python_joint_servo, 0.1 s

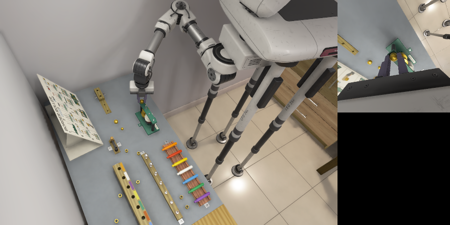R joints 79 105 -95 132 -82 76 155, 586 -80 117, 0 0 -100, -98 22 0, 19. Torso joints 578. Base. Camera 761 652 1056, -25 -54 -81, -95 29 10
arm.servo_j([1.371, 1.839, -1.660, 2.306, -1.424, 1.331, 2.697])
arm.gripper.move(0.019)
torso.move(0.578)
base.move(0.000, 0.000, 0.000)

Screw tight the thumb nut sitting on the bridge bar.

arm.servo_j([1.372, 1.854, -1.667, 2.305, -1.419, 1.311, 2.906])
arm.gripper.move(0.000)
